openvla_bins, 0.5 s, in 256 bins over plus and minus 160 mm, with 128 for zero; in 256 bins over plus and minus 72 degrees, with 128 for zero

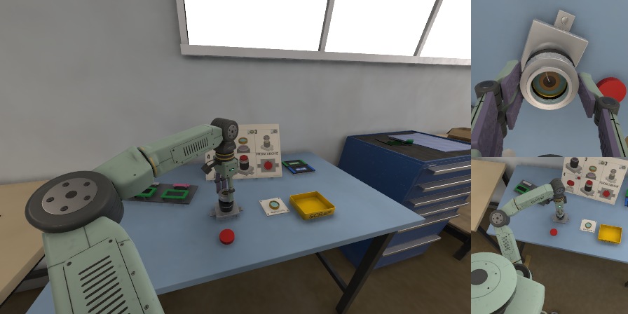R -37 136 601, -1 90 43, 56 36 -75, 56. Base. Camera 475, 0 -91 -42

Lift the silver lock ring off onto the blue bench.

146 110 106 128 135 131 107 128 128 128
